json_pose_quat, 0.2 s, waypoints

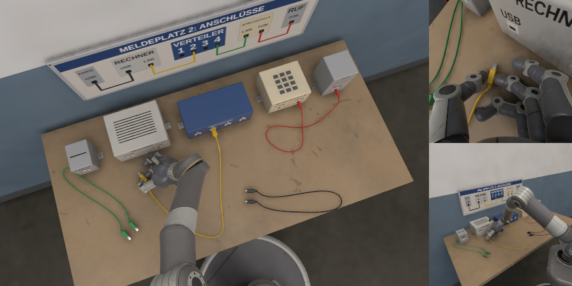R 692 -96 833, 54 40 -74, 20 -91 -35, 11, tips 0 -36 176, 30 29 178, 0 -2 169, -30 -25 119. Base. Camera 393 -121 2025, 15 -19 -97, -75 -66 1
{"arm": {"position": [0.692, -0.096, 0.833], "rotation": [0.201, -0.931, -0.044, -0.300], "gripper": 0.011, "thumb": [0.000, -0.036, 0.176], "index": [0.030, 0.029, 0.178], "middle": [0.000, -0.002, 0.169], "ring": [-0.030, -0.025, 0.119]}, "base": [0.000, 0.000, 0.000]}

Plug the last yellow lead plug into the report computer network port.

{"arm": {"position": [0.691, -0.096, 0.831], "rotation": [0.202, -0.932, -0.044, -0.298], "gripper": 0.000, "thumb": [0.000, -0.025, 0.178], "index": [0.030, 0.033, 0.179], "ring": [-0.030, -0.025, 0.120]}}
